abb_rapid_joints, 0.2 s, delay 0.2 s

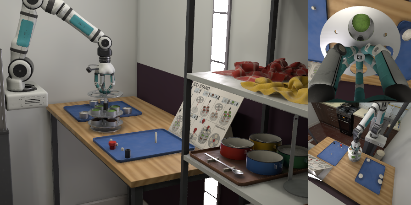R joints 17 6 122 -2 52 -64, 462 -126 212, 0 -2 -100, 66 75 -2, 20, tips 0 -18 147, 17 -5 147, 11 15 146, -11 14 146, -17 -5 147. Torso joints 724. Base. Camera -348 -2233 707, 45 86 -24, 89 -46 2
MoveAbsJ [16.8,5.8,121.6,-1.7,52.3,-64.2], vmax, fine, tool0;
g_MoveTo 20.1;
Set_thumb [0.0,-18.0,147.1];
Set_index [16.8,-5.1,147.0];
Set_middle [10.6,14.6,146.2];
Set_ring [-10.9,14.4,146.1];
Set_little [-17.3,-5.4,147.3];
Set_torso [724.3];
Set_base [0.0,0.0,0.0];

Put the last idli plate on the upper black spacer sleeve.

MoveAbsJ [16.8,6.4,122.1,-1.7,51.1,-64.1], vmax, fine, tool0;
g_MoveTo 5.3;
Set_thumb [0.0,-2.1,138.2];
Set_index [-5.0,1.8,133.2];
Set_middle [0.0,-3.3,133.7];
Set_ring [0.4,-3.2,134.2];
Set_little [6.7,-1.0,133.3];
Set_base [-0.1,-0.2,0.0];
